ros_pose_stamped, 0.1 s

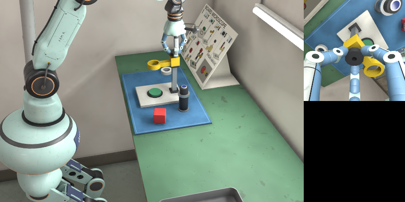R 513 81 222, 0 1 -100, -93 -37 -1, 27, tips 0 -21 146, 19 10 146, -18 12 146. Base. Camera 160 -1113 852, 16 80 -58, 97 -22 -3
pose: {position: {x: 0.5130, y: 0.0815, z: 0.2217}, orientation: {x: -0.828, y: 0.560, z: 0.003, w: 0.006}}
gripper: {position: 0.0269}
thumb: {thumb_x: 0.0000, thumb_y: -0.0210, thumb_z: 0.1464}
index: {index_x: 0.0189, index_y: 0.0102, index_z: 0.1464}
middle: {middle_x: -0.0183, middle_y: 0.0118, middle_z: 0.1460}
base: {forward: 0.0000, left: 0.0000, turn_left: 0.000}

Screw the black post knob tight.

pose: {position: {x: 0.5121, y: 0.0820, z: 0.2218}, orientation: {x: -0.865, y: 0.501, z: 0.003, w: 0.006}}
gripper: {position: 0.0254}
thumb: {thumb_x: 0.0000, thumb_y: -0.0220, thumb_z: 0.1464}
index: {index_x: 0.0199, index_y: 0.0102, index_z: 0.1464}
middle: {middle_x: -0.0193, middle_y: 0.0128, middle_z: 0.1460}
